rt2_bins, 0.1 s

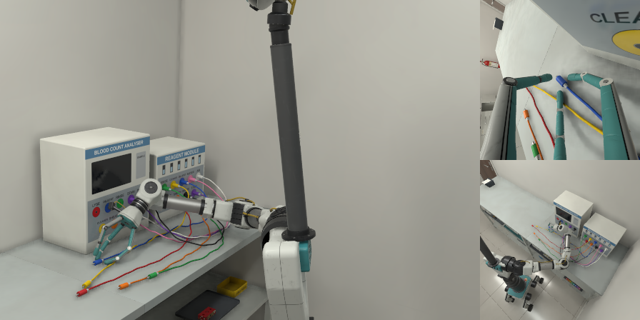R 684 -228 921, 34 71 -62, -28 -55 -79, 38, tips 0 -26 199, 22 13 199, -22 13 199. Base. Camera -2 1280 1660, 15 -96 -23, -98 -17 6

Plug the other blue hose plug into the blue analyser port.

0 128 128 128 128 128 128 198 128 128 128 128 128 128 128 128 128 128 128 128
